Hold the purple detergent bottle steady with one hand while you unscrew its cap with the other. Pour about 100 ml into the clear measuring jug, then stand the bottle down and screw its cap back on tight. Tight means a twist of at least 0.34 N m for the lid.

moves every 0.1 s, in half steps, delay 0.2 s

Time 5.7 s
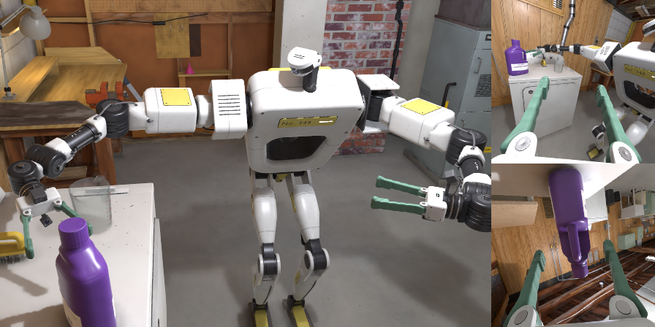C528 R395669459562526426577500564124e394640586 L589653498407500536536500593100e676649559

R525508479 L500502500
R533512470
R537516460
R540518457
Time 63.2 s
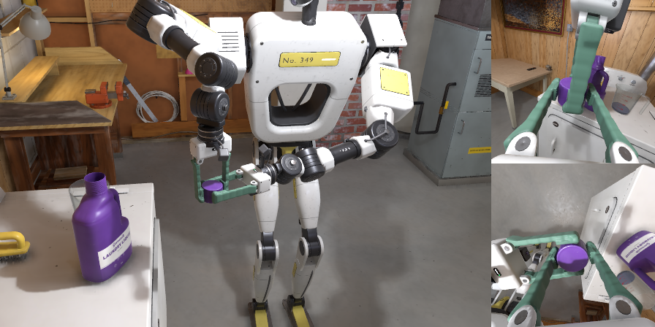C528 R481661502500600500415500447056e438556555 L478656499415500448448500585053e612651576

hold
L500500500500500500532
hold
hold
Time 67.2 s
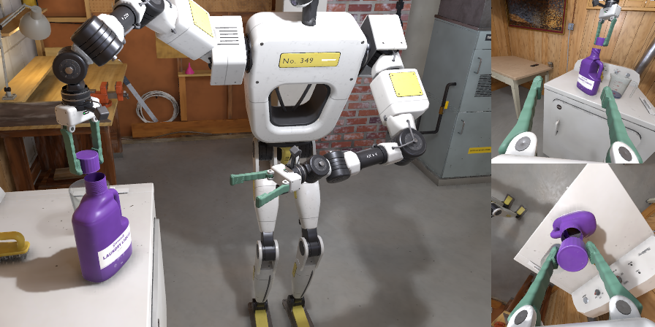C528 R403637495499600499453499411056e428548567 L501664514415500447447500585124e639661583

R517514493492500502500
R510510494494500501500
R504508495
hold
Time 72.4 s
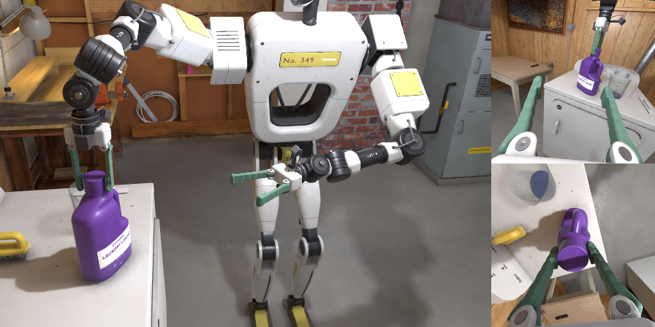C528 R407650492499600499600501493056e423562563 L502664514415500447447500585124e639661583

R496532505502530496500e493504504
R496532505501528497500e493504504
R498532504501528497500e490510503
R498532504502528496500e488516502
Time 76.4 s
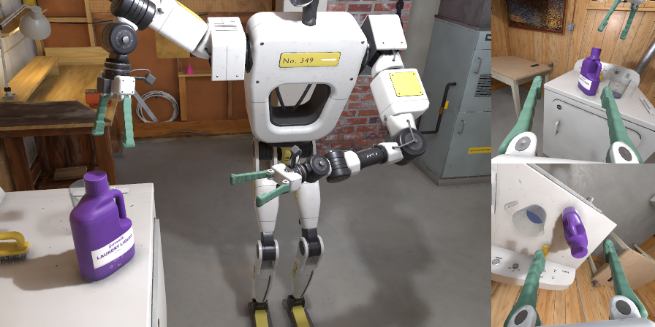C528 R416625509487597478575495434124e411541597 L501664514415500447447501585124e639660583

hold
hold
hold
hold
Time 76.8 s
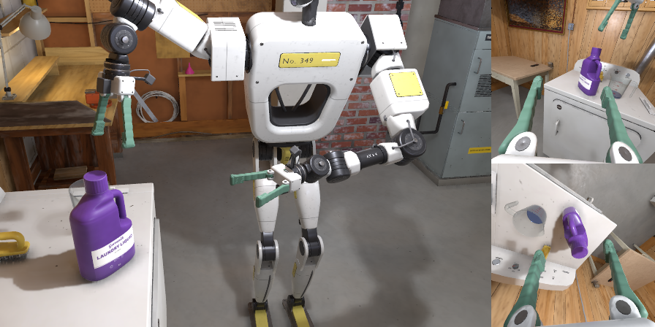C528 R416625509488597479575495434124e411541597 L501664514415500447447500585124e639661583

hold
hold
hold
hold
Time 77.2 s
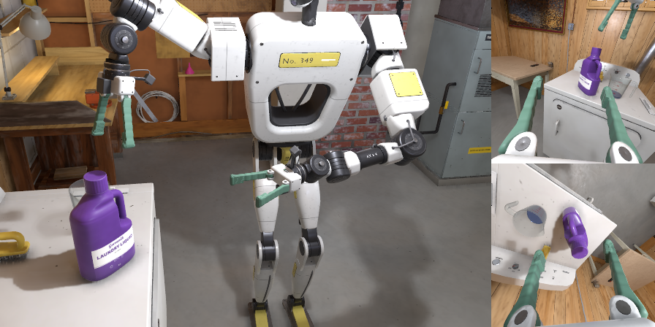C528 R416625509488597479575495434124e411541597 L501664514415500447447500585124e639661583

hold
hold
hold
hold
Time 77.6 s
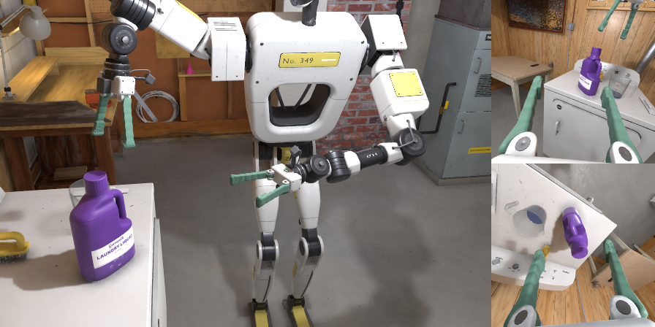C528 R416625509488597479575495434124e411541597 L501664514415500447447500585124e639661583

hold
hold
hold
hold
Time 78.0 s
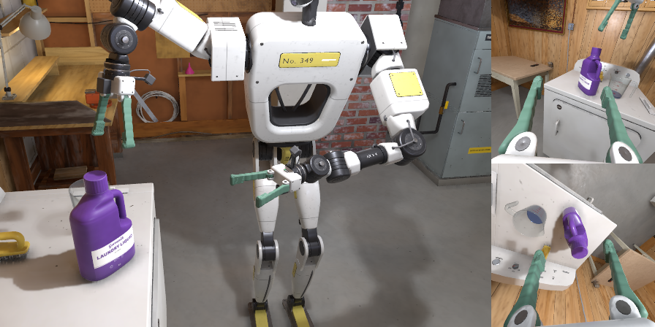C528 R416625509488597479575495434124e411541597 L501664514415500447447500585124e639661583

done
